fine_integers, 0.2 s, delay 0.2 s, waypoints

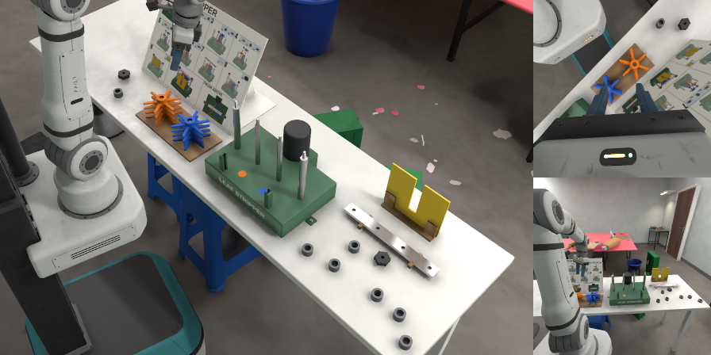R 386 158 245, -28 12 -95, 42 91 0, 48. Base. Camera -46 -1087 1252, 33 57 -75, 87 -49 1
38600,15836,24543,-6073,-27725,-882,4754,0,0,0

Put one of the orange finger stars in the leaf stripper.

35968,20816,14799,-9927,-24282,-2780,4754,-17,0,0
